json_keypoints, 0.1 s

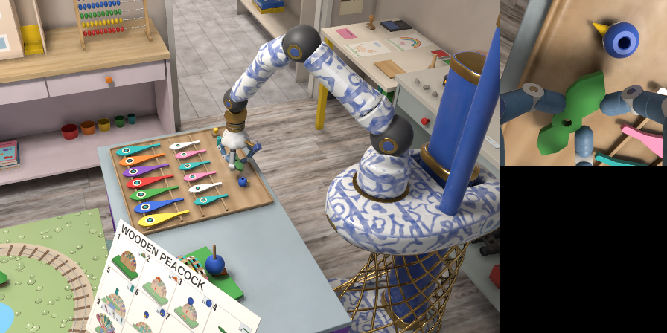R 372 -360 41, 0 0 -100, 100 1 0, 32, tips 0 -26 133, 21 13 132, -19 11 132. Base. Camera 836 960 1140, -29 -73 -62, -94 35 2
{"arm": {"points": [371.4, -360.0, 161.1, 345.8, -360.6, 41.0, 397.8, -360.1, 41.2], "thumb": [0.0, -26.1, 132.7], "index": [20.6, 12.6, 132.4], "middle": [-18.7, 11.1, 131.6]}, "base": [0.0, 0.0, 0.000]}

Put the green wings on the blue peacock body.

{"arm": {"points": [373.9, -357.7, 163.5, 355.5, -357.5, 43.5, 392.5, -357.2, 43.6], "thumb": [0.0, -23.0, 131.3], "index": [18.5, 8.8, 131.0], "middle": [-18.5, 10.5, 130.8]}}
